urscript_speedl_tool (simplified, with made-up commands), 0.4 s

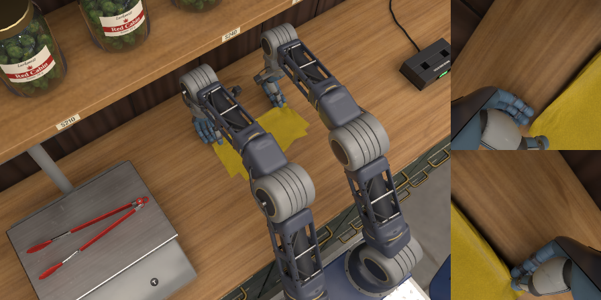R 151 1081 687, 37 75 -56, -41 67 62, 0, tips 9 31 105, 18 39 104, 5 43 107, -11 38 102. L -20 1077 572, 37 74 -56, 41 -67 -62, 29, tips 13 -16 104, 17 -60 105, 4 -56 103, -10 -62 102. Camera 1099, 0 89 45, 100 -1 0

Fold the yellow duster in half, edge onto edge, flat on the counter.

right: speedl(in_tool([0.000, 0.000, 0.000, 0.00, 0.00, 0.00]), a=5)
right: rq_move(255)
right: set_thumb([0.000, 0.000, 0.000])
right: set_index([0.000, 0.000, 0.000])
right: set_middle([0.000, 0.000, 0.000])
right: set_ring([0.000, 0.000, 0.000])
left: speedl(in_tool([0.000, -0.002, -0.015, 0.00, 0.00, 0.00]), a=5)
left: rq_move(121)
left: set_thumb([0.000, 0.000, 0.000])
left: set_index([0.000, -0.009, 0.001])
left: set_middle([0.000, -0.015, 0.004])
left: set_ring([0.000, 0.003, 0.000])
